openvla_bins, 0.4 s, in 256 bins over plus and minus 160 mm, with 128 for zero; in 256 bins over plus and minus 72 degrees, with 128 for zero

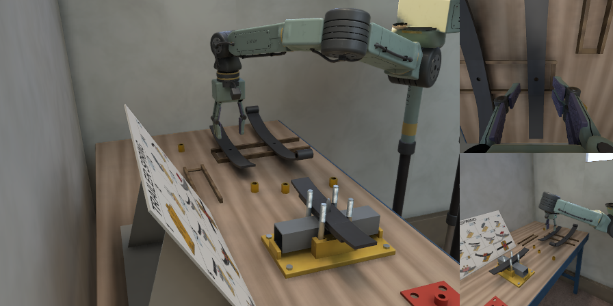R -1 -68 1278, 3 92 38, -96 13 -24, 59. Base. Camera 515, -3 -92 -39

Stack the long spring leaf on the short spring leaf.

128 136 131 128 128 128 125 128 128 128
